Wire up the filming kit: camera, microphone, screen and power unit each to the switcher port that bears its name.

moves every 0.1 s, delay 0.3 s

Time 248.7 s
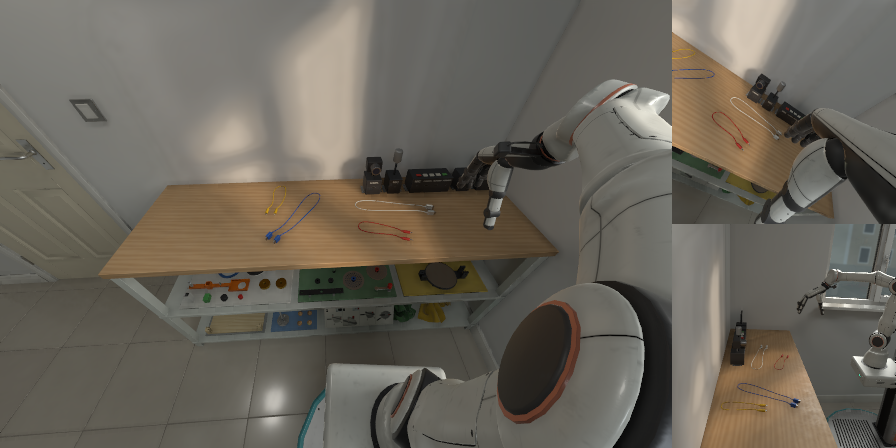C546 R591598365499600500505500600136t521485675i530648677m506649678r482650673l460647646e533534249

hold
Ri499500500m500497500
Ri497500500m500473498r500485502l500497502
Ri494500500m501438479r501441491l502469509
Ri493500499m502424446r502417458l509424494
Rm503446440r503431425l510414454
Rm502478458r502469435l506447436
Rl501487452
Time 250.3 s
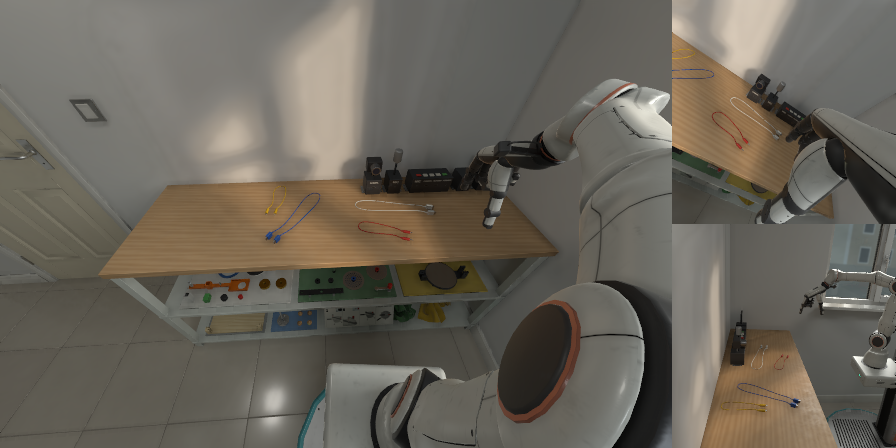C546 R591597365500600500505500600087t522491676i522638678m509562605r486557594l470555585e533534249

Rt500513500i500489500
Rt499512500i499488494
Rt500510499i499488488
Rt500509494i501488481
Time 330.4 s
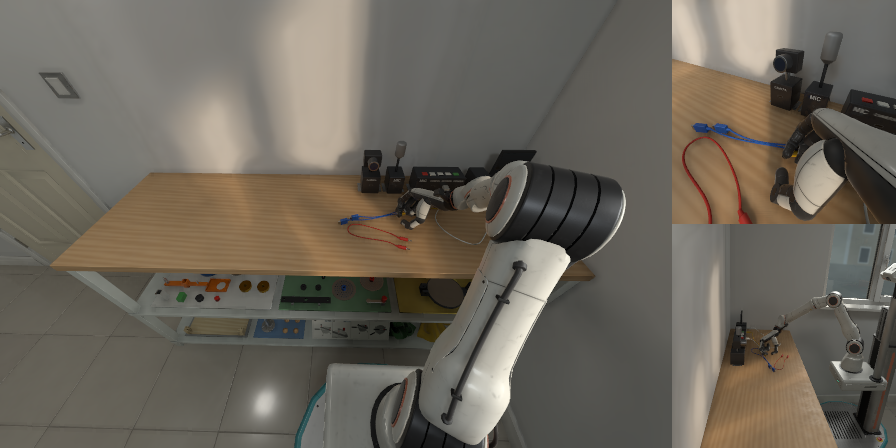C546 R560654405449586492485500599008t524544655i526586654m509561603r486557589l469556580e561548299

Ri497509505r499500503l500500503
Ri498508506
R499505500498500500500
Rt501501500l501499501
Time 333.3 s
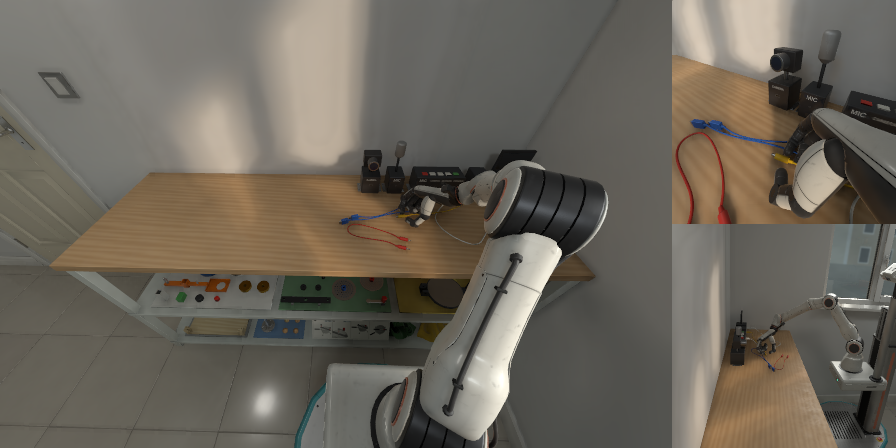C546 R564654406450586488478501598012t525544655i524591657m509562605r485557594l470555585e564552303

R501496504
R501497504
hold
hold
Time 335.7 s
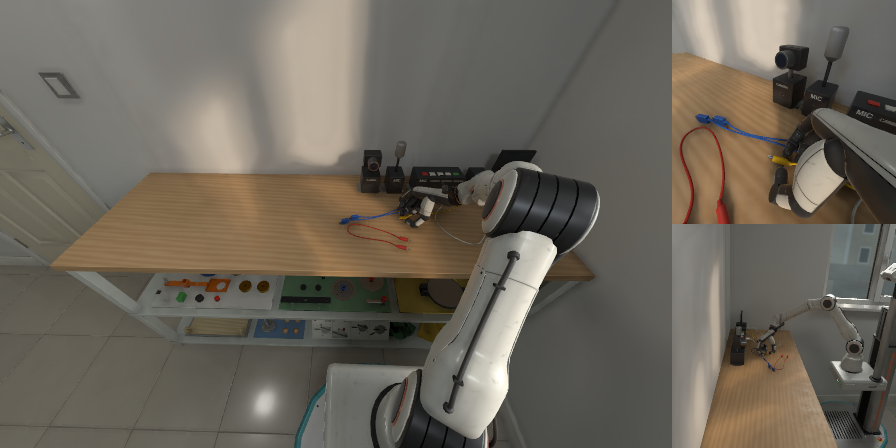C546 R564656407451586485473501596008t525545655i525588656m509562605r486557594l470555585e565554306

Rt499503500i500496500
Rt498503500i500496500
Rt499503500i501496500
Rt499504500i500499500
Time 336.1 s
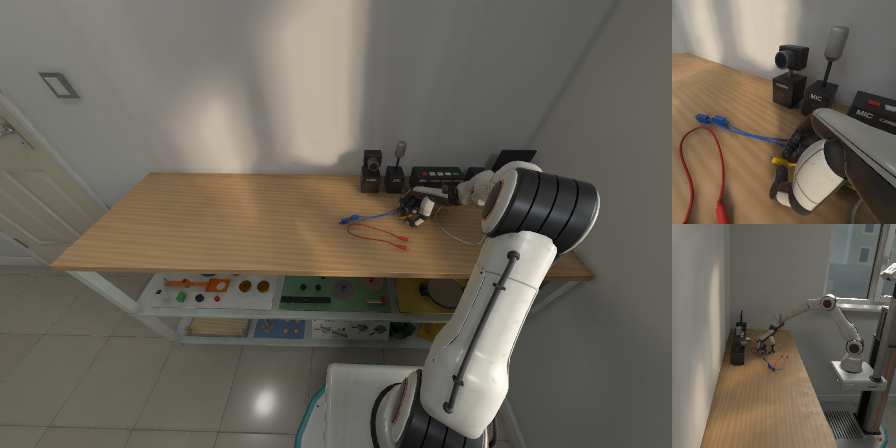C546 R564656407451586485473501596003t526549654i526583656m509562605r486557594l470555585e565554306

Rt499501499i500499499
Rt499505498i500495498m500500497r500500497l500501497
Rt500508496i502491496m500499495r500500496l501500496
Rt500509496r500500496l501501496
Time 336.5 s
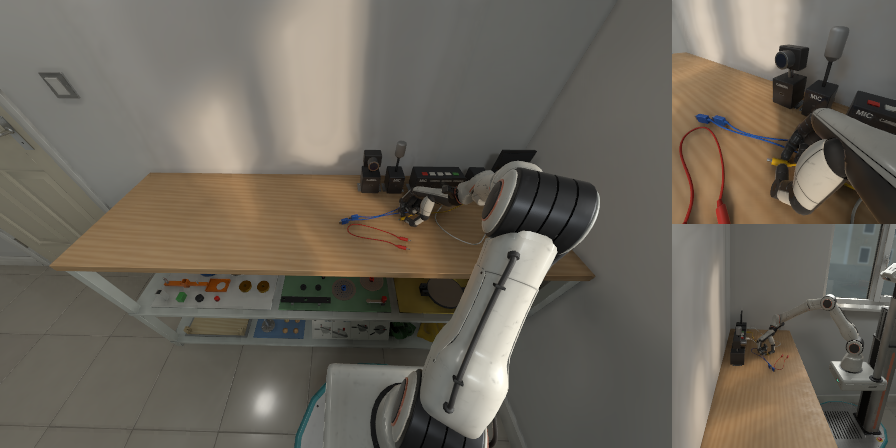C546 R564656407451586485473501596000t526551654i526580656m509562605r486557594l470555585e565554306

Ri501492497m500500495r500500496l501501496
R500500498m500500496r499500496l501501496
R500497498m500500496r499500496
R500492498t500509497m500500496r500501496l500501497
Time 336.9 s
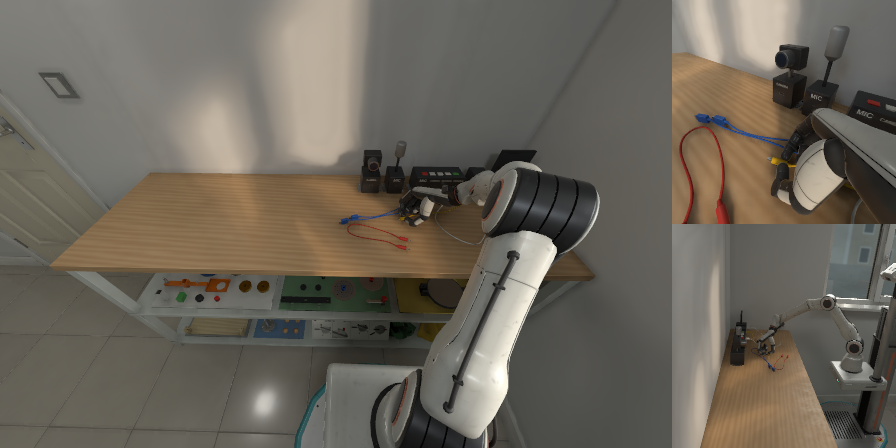C546 R564656407451586485473501596000t526552653i527579655m509561601r486557590l470556581e565554306

R500488499t500506498i501494497m500500496r500501496l500501497
R500485499t500504499i501497499m500500496r500501496l500501497
R499486499m500501496r499501496l500501497
R499490499
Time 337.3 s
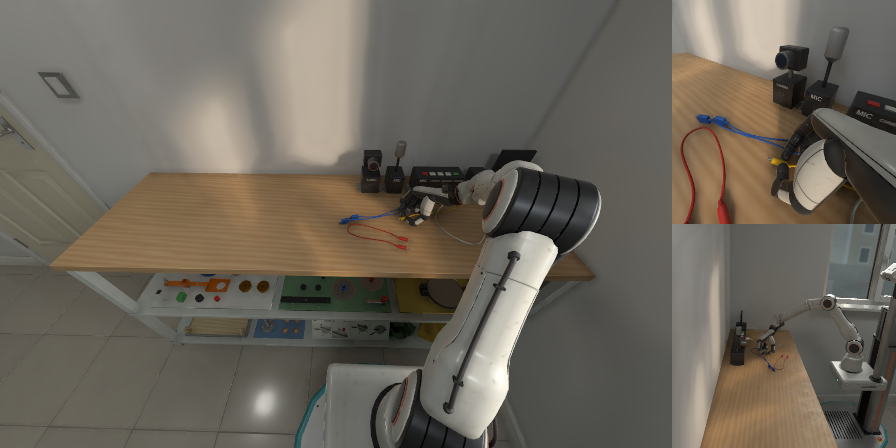C546 R564655407451586485473502596000t525552654i526578656m509562596r486557585l470557577e565554305

R500495500i500496498m500502498r500502498l500501499
hold
R500499499
hold
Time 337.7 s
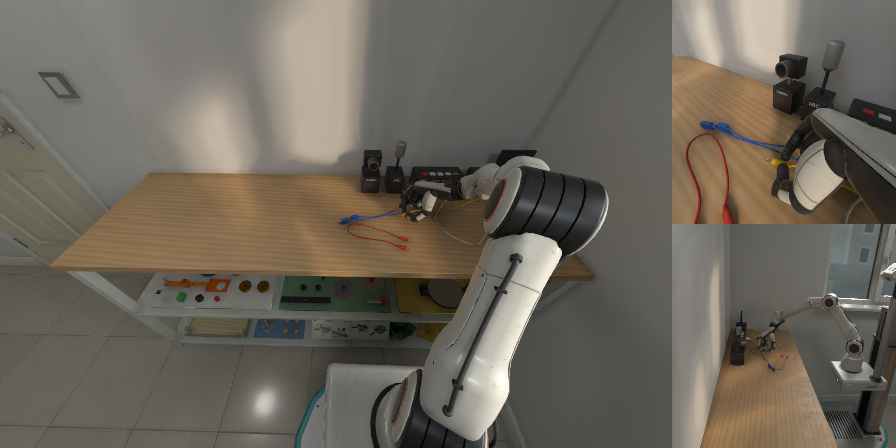C546 R564650407451586485473501596000t525552654i527579657m509563590r486559581l469558573e564552304

hold
R508492501499508499500
R517485504498516498500
R524482505498523497500r499501499
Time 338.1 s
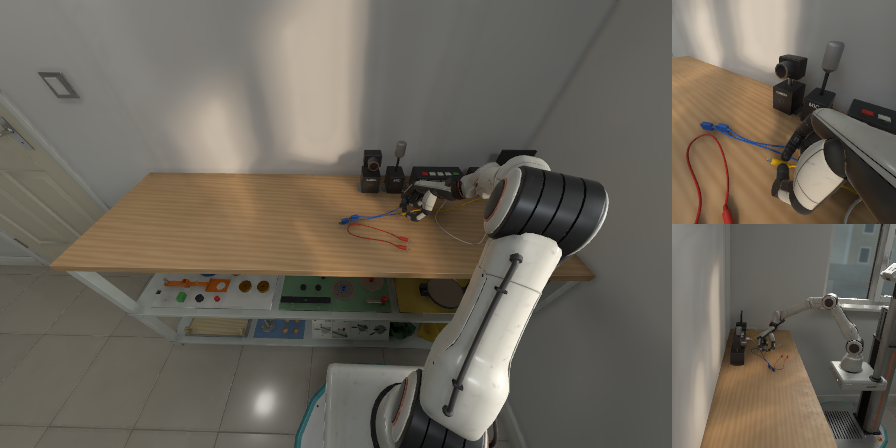C546 R564649407451586485473502596000t525552654i526579657m509564589r486560580l469559572e564552304

R527486507497526497500t500506497i501495497
R529489508496528497500t500507497i501494497
R530492508496528497500i501493496
R529494507496527497500t501508496i502492496
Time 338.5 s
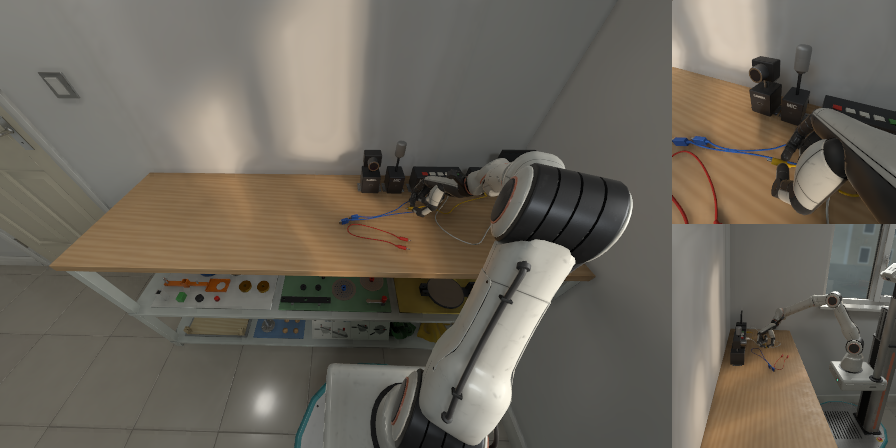C546 R572644409451587495499505600000t525552654i526579657m509564589r486560580l469559572e562548298

R527495507496525498500t501509496i502491496
R524497507497523498500
R522498507497521498500t501510496m500500499
R520498506497520498500i501491495
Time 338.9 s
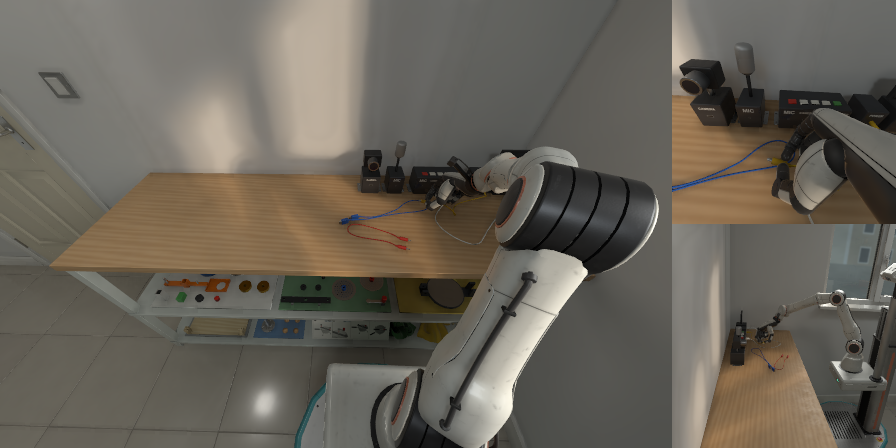C546 R585641414453588508538512592000t525552654i526578656m509564589r485561579l469559572e559545293

R520499506496519498500
R520499507497519499500
R520500507497519500500
R520500506497519500500
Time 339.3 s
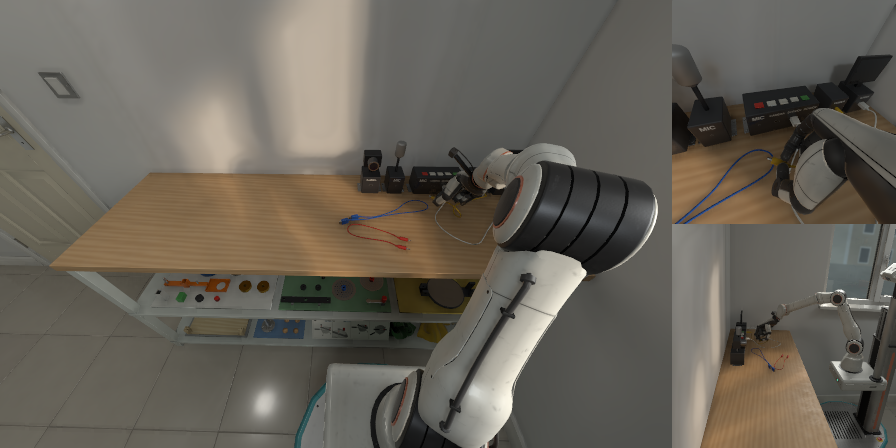C546 R595641417458589518565516574000t525552654i526578657m509564589r485561579l469559572e558544292

R521501507496520500500
R523502507496521500500
R525503508496523501500
R527505509496526502500
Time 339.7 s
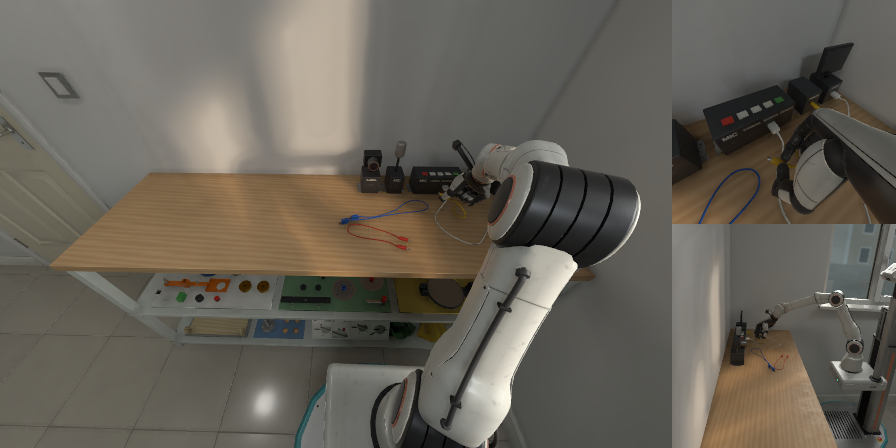C546 R605641421463589526583520552000t525552655i526578656m509564589r485561579l469559572e558545295

R527506510496527502500
R524507513496526502500
R519506515497523502500
R512505519498516501500
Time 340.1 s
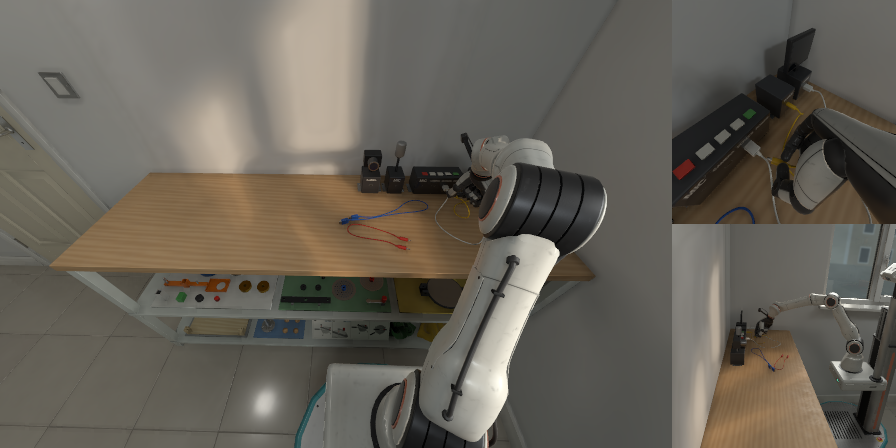C546 R617643425470590533595525518000t525552655i526578656m509564589r485561579l469559572e561550302

R505503520499510500500
R501501513
R499500506
R500498501
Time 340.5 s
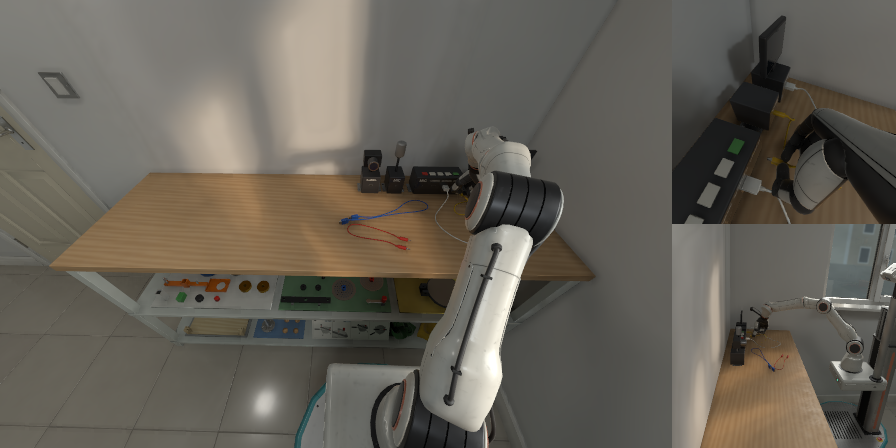C546 R624645433478590537595528489000t525552655i526578656m509564589r485561579l469559572e564560313

Rt501507497i501494497
Rt501504498i501496498r500501499
hold
Rr500501500
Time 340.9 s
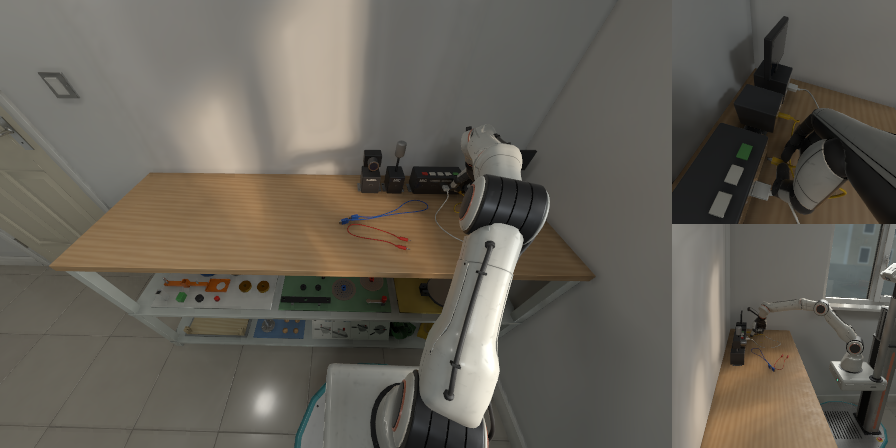C546 R625645435479590537595528487000t525552655i526578656m509564589r485561579l469559572e565564317

R499499499500501500500
hold
hold
R500499499
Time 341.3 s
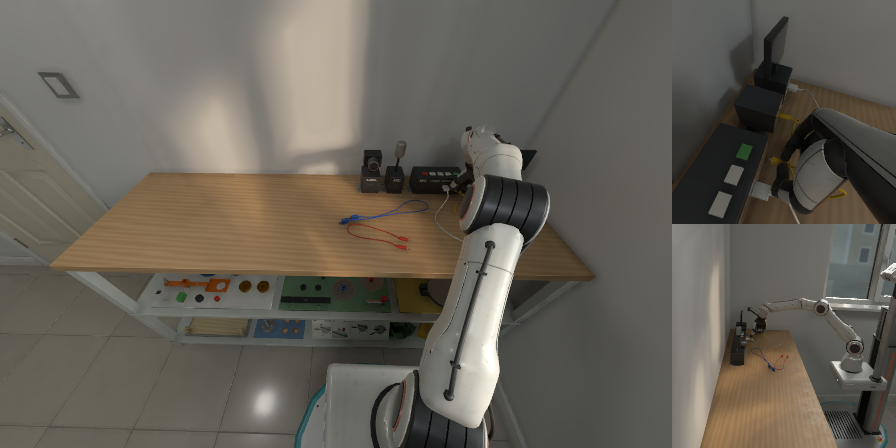C546 R625645435479590537595528487000t525552655i526578657m509564589r486561579l469559572e565564317

R500499499500499500500
R501500500500497500500
R501500502500495499500
R501500503
R500499502
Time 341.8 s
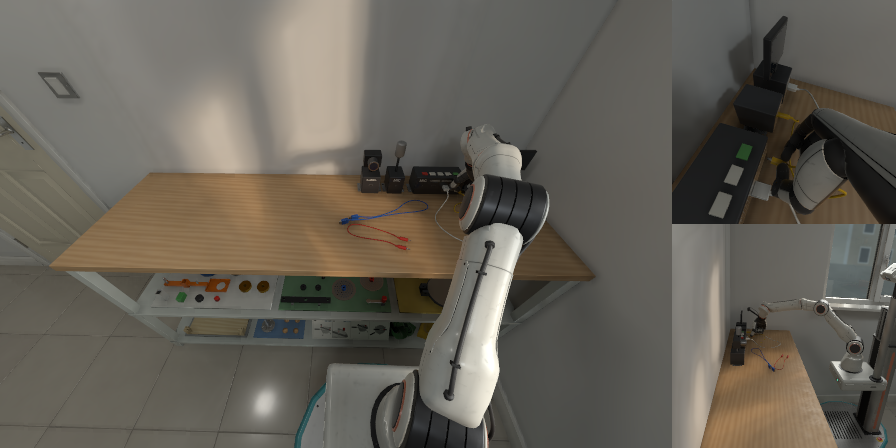C546 R625645435479590537595528486000t525552655i526578657m509564589r486561580l469559573e565564317

R499499502
R499498503
R500498503
R500499502
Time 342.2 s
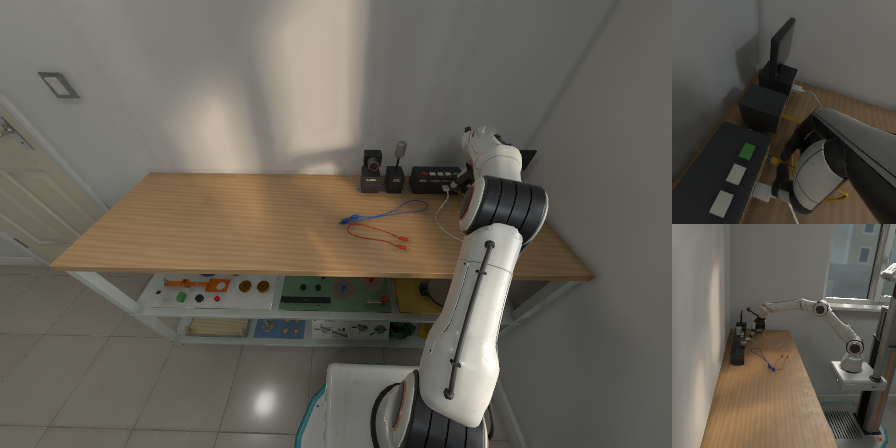C546 R625646436478591536596527490000t525552655i526578657m509564589r486561580l469559573e565565318

R499499502t501506498m500500501
Rt501507497i501494497
Rt502508497
Ri501492496
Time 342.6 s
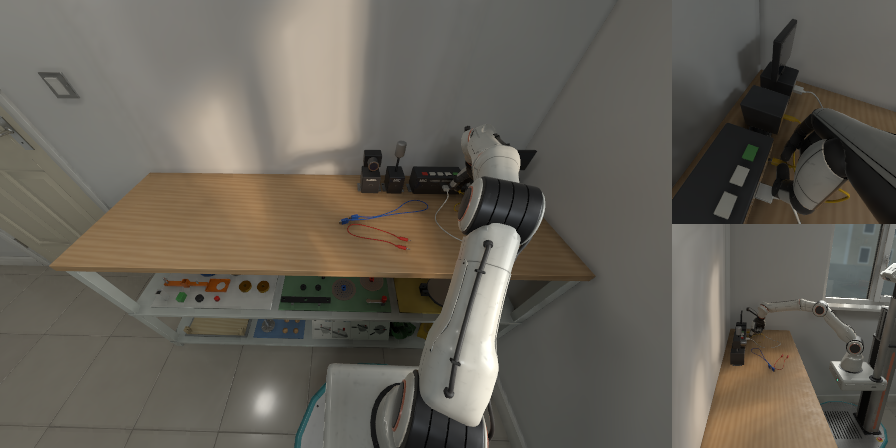C546 R625646438478591536596527490000t525552654i526578657m509564589r486561580l469559573e566566319

Rt502509496i501491495
Rt502510496i502491495
R500500500
Rt502512495i502489494
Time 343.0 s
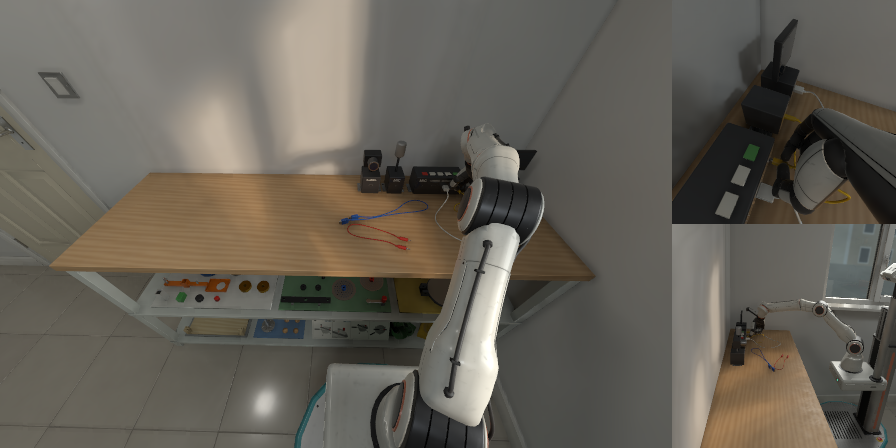C546 R625646438478591536596527490000t524552654i526578657m509564589r486561580l469559573e566566319

R500499501t503519490i503482489m500500501r500500501
R499499502501501500500t504522488i504480487r499500500
R499499504501502500500i504479486m500500499
R498498505500502500500m500500499r500500499
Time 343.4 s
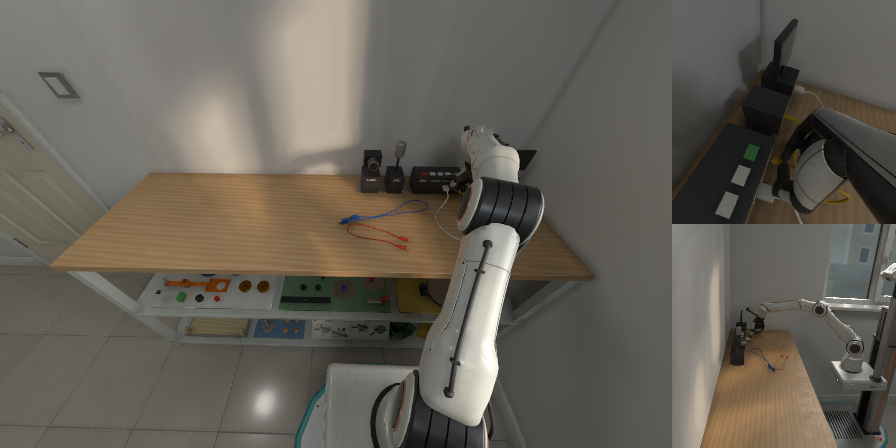C546 R625646438478591536596527491000t524553655i526578657m509564589r486561580l469559573e566566319

R499498504500502500500
R499498505t506522489
R499498506500501500500
R500498507
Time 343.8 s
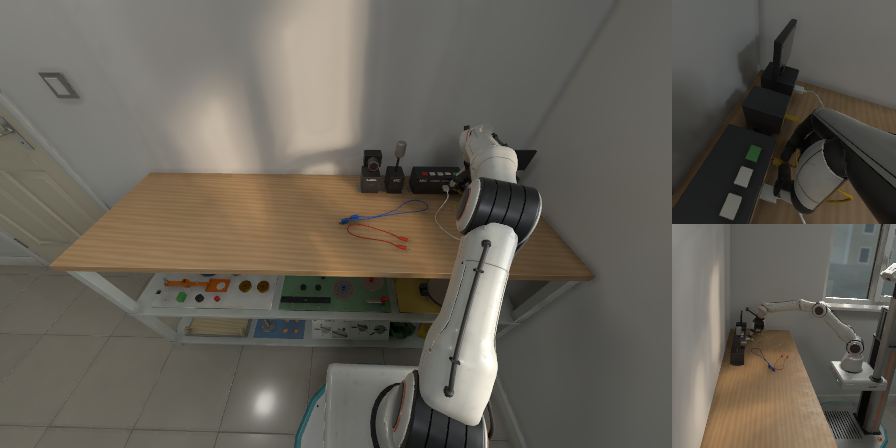C546 R625645439479590537596527489000t522553654i526578657m509564589r485561580l469559573e566567320

R500499507
R500498506
hold
hold
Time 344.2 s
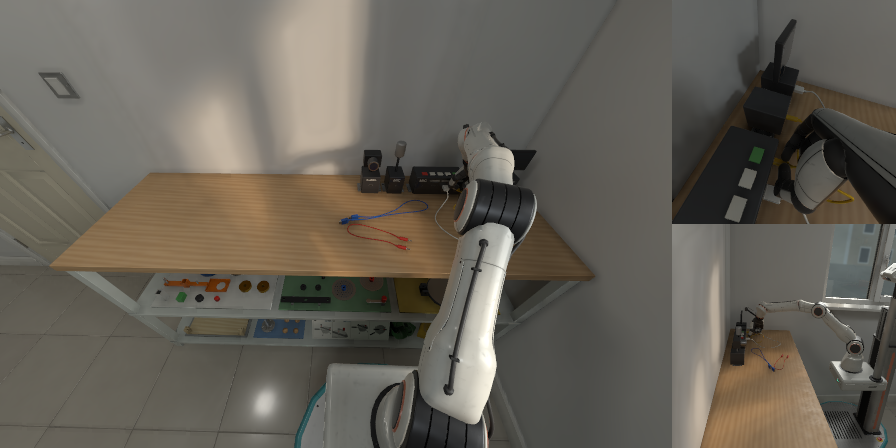C546 R625645441479590537595527487000t522554654i526579657m509564589r486561580l469559572e566569321

R500499502500498500500
R500499500500497500500
R500499500
hold
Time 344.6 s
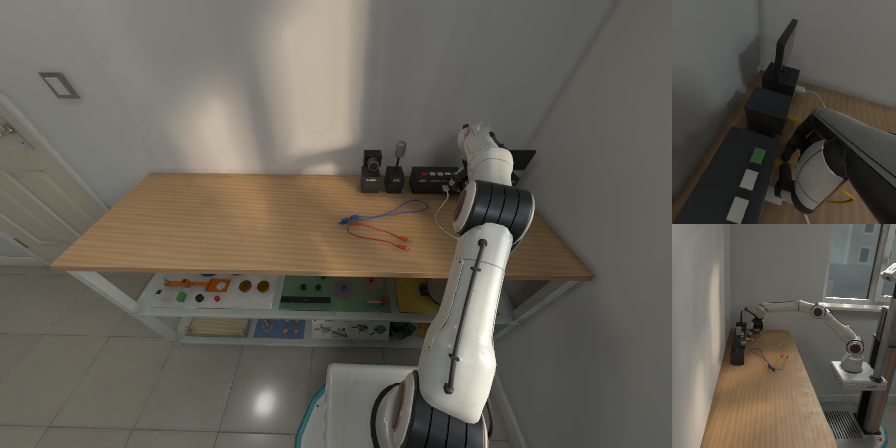C546 R625645441479590538595528487000t521554654i526579657m509564589r486561580l469559572e566569322

Rt506521488
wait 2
Rt503511495i502489494
Rt500500501i500499500
Rt500499500i500501500
Rt500498500i500502500
Rt501498500i500502500
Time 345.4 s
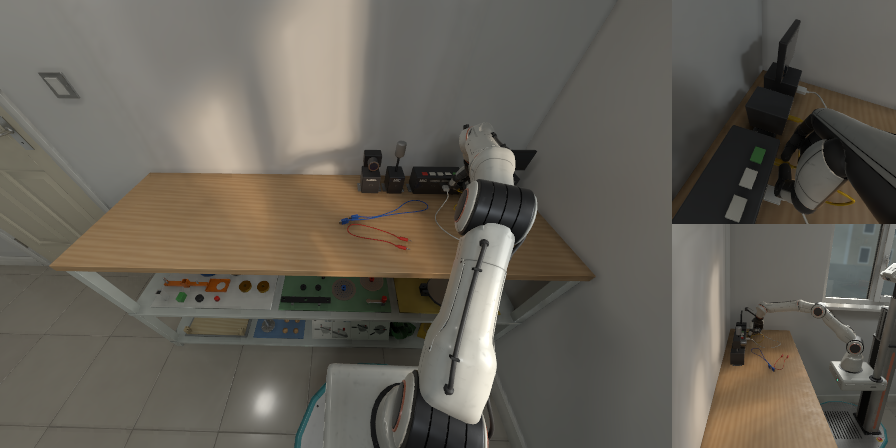C546 R625645441478590537596528489000t521554654i526579657m509564589r486561580l469559572e566569321

Rt500497500i499503500
Rt502493500i499508499m500499506r500497504l501498503
Rt502494500i499507499m500499508r500496505l501496505
Rt502497500i499503500m500500508r500498509l501498507
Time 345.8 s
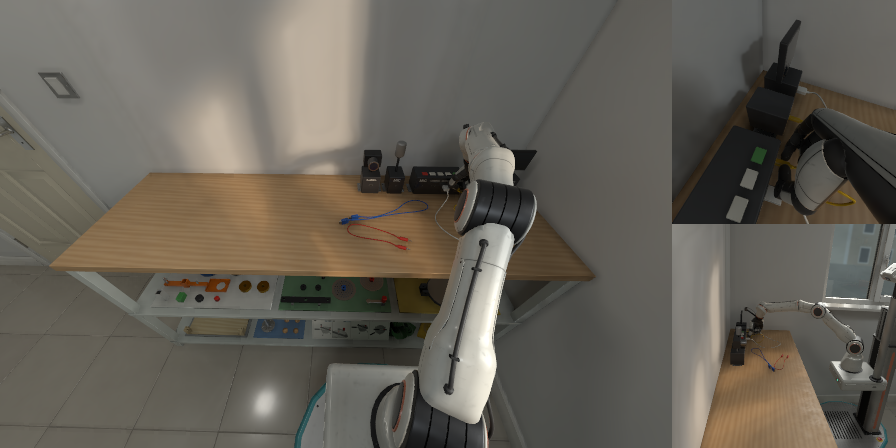C546 R625645441478590537596528489000t521552655i526581657m509564589r486561580l469559572e566569321

Rt501500500m500500508r500499506
Rt501501500i500499500m500499507l501500503
Rr500500503l500500502
Rm500500503r500500503l500500502
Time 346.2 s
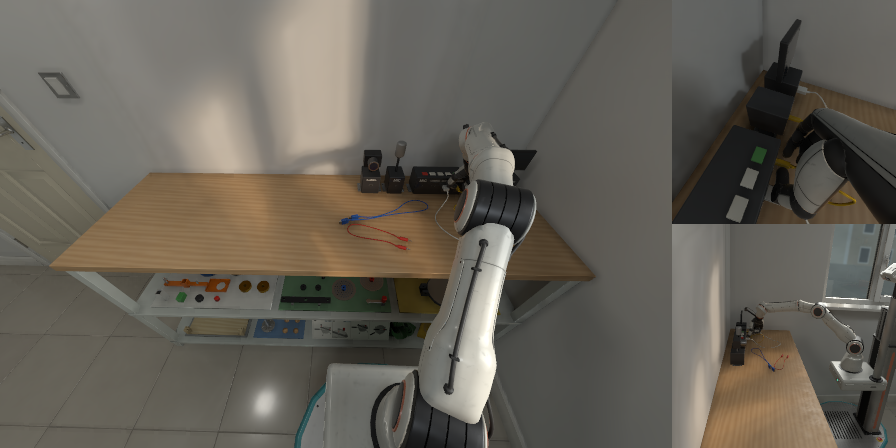C546 R625646441478590537596528489008t523545655i525588657m509563597r486557586l469556578e566569321

Rm500500502r500500503l500500503
Rr500500503
R500497498t500496500i499503500l501500502
R500494497
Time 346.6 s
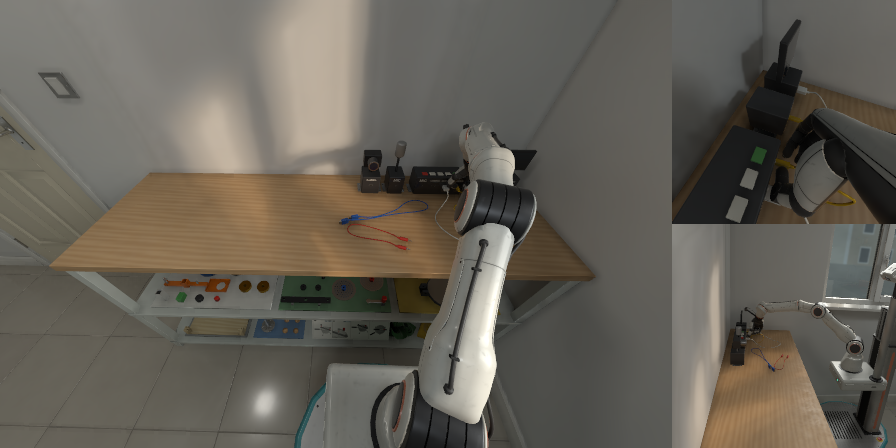C546 R625646441478590537596528489007t524546655i525587657m509562604r486557591l469556581e566569321

R499491495t500497500i500502500
R499489491
R497488484500498500500
R493487476500496499500
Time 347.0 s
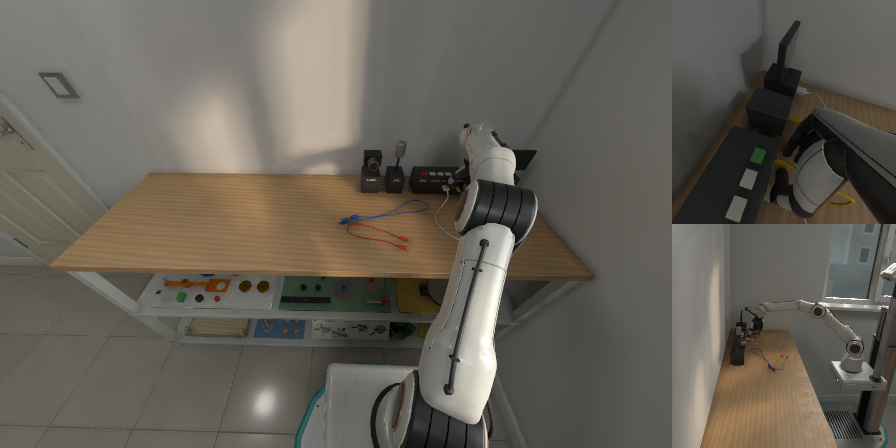C546 R625645441478590537596528489011t524543655i525590657m509562605r486557594l470556584e566568321

R482489474501490498500
R467493479502481497500
R457497484502475497500
R452498487502472497500
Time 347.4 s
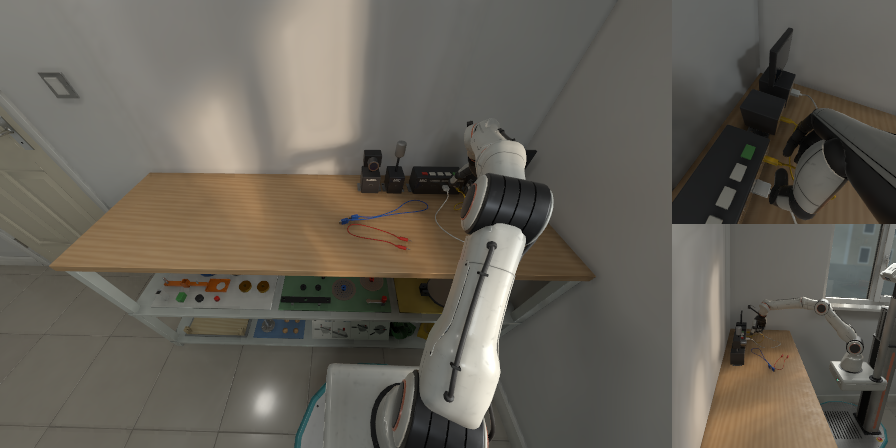C546 R624640434478590537596527492012t524543655i525590657m509562605r486557594l470556584e564561314

R451498489502472497500
R450498490503472497500
R451499490503473498500
R455499491503475499500
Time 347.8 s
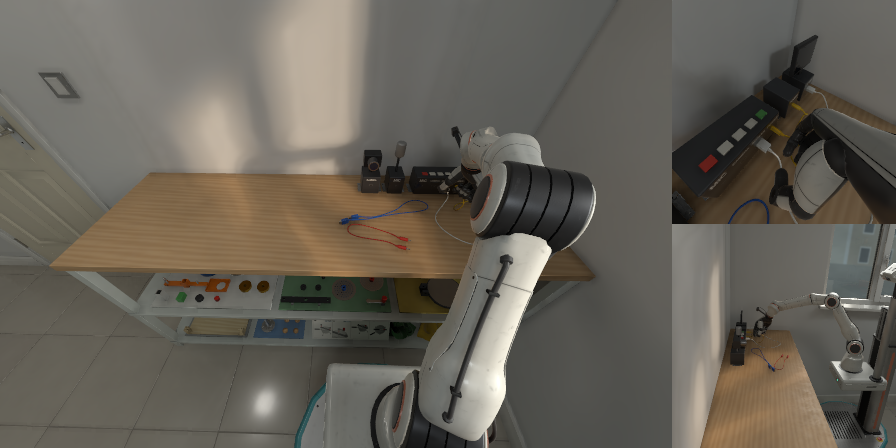C546 R606638427470591530594522526012t524543655i525590657m509562605r486557594l470556584e557548301

R459499492504477500500
R461499492504478501500
R463499493503478501500
R463498493503478501500
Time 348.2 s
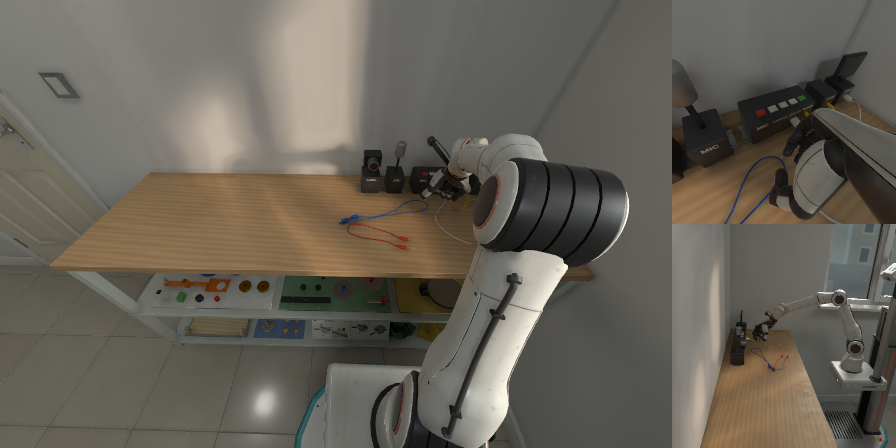C546 R585638423465591521577516562012t524543655i525590657m509562605r486557594l470556584e552543293

R462499493503478501500
R460499493504478501500
R458501493504477502500
R455502492504475503500
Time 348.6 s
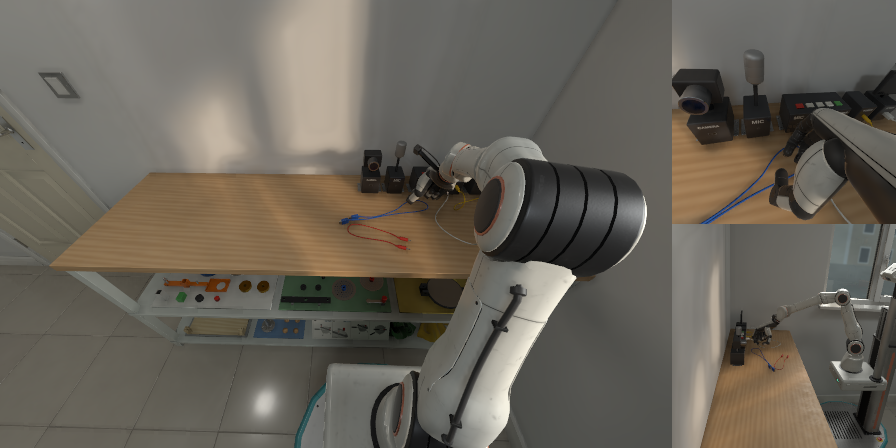C546 R568639419460591512553512584012t524543655i525590657m509562605r486557594l470556584e549541289

R453504492504474503500
R451505492504473503500
R452508492503473504500
R457510493503475504500
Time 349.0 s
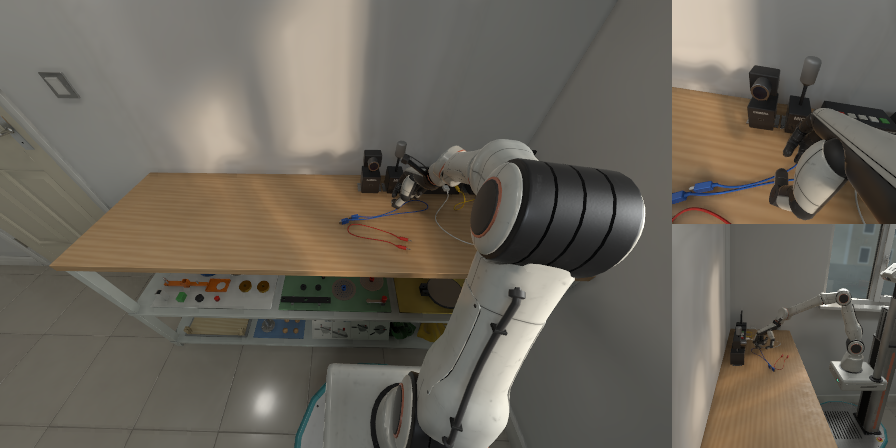C546 R550639415457590503521507598012t524543655i525590657m509562605r486557594l470556584e548541289

R466512495502480504500
R478516497501486503500
R488515498501491503500
R495508499
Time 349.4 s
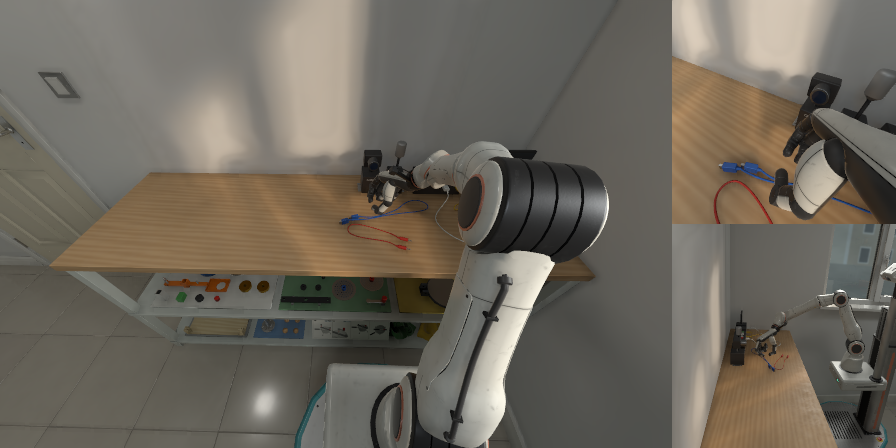C546 R530643411457590490482502598012t524543655i525590657m509562605r486557594l470556584e547543295

R499501499
hold
hold
hold
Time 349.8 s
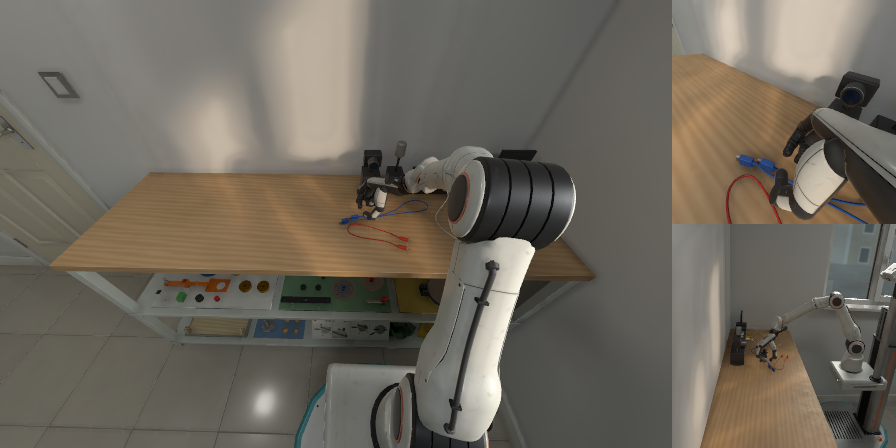C546 R523649410456589485468500595012t524543655i525590657m509562605r486557594l470556584e548546300

hold
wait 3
R494500496499500500500
R487501492498500499500
R483501491498500499500
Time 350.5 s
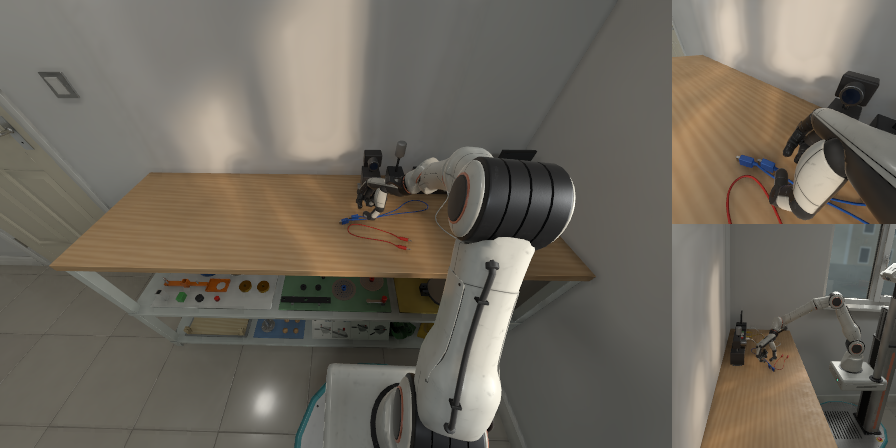C546 R523649410456588485468500595012t524543655i525590657m509562605r486557594l470556584e548546300

R484501492498500499500
R490504496
R496508501
R498505506
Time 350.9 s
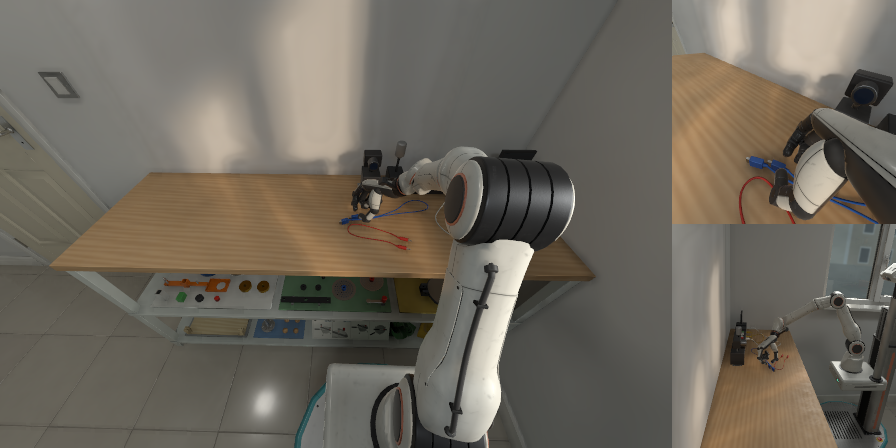C546 R518650407456588483468503595012t524543655i525590657m509562605r486557594l470556584e546545299

R497499509
R497495511
R497496512
R497496513
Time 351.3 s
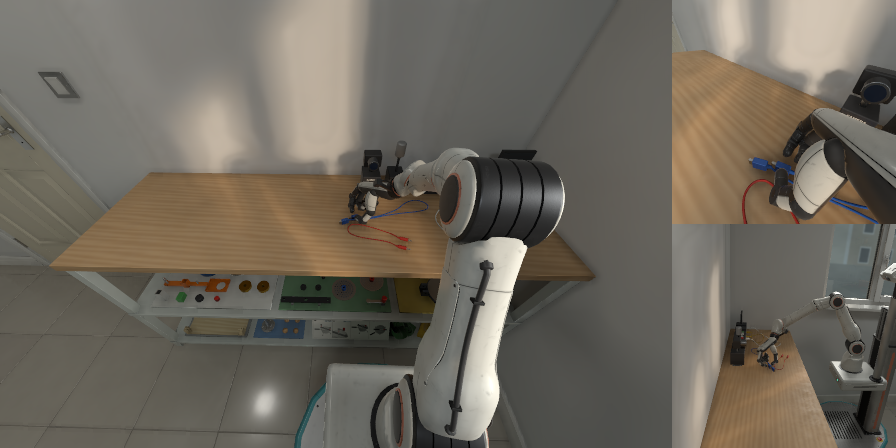C546 R516652409457588482468504595012t524543655i525590657m509562605r486557594l470556584e545546301

R497497512
R497502511499500500500
R497505509
R499502504
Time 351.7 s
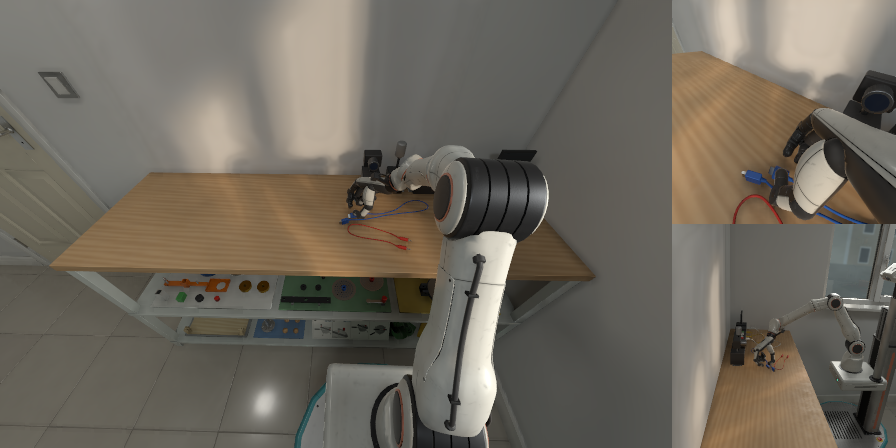C546 R514651414457588482468504595012t524543655i525590657m509562605r486557594l470556584e545548304

R503494499500501500500
R510493494
R514495491
R511497493
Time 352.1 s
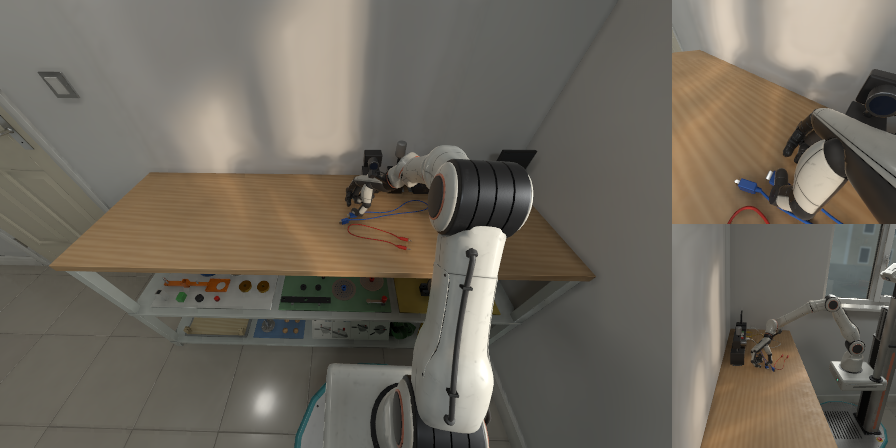C546 R514652417457588480468505594012t524543655i525590657m509562605r486557594l470556584e545551308

R505498497
R501500498
hold
hold
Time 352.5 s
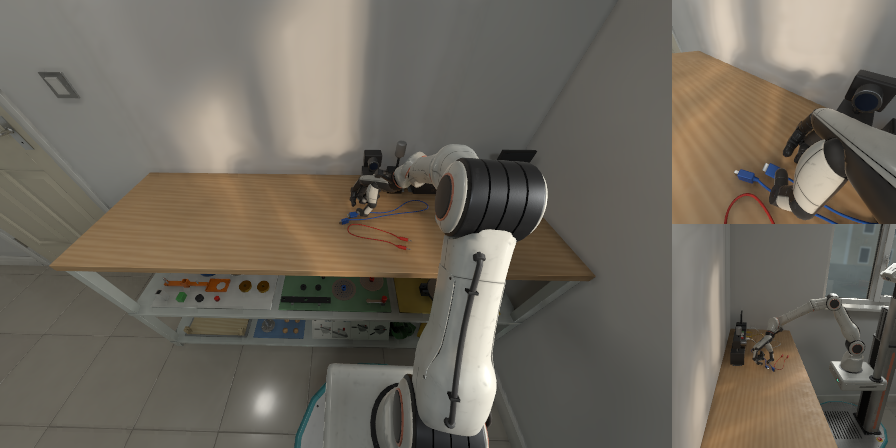C546 R518650415457588481468505595012t524543655i525590657m509562605r486557594l470556584e546549305

hold
hold
hold
hold
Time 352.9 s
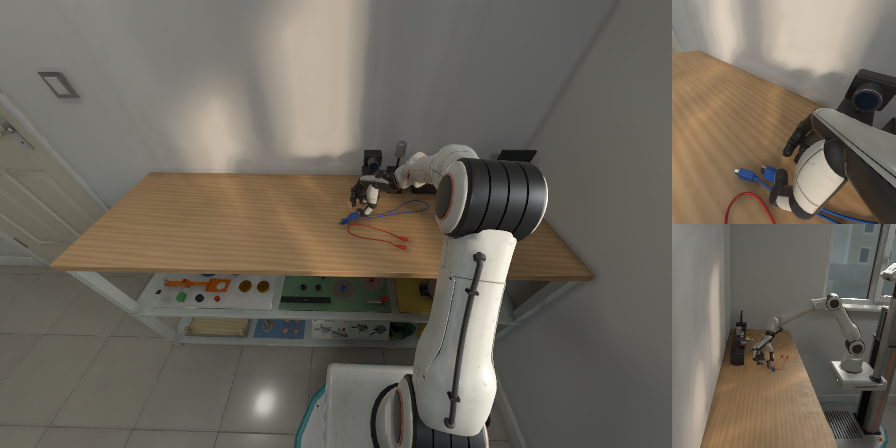C546 R518650415457588481468505595012t524543655i525590657m509562605r486557594l470556584e546549305

R500497499t500506500i500495500
R501495497t501507498i501495498m500500499r500500499l500500499
R502496484501501500500t500503500i500498500m499500501r500499500l500500501
R503498470502502501500t500501499i500497499m499500500r500500499l500499500
R503498462503503501500t501506497i501491496m500500497r500500497l500500498
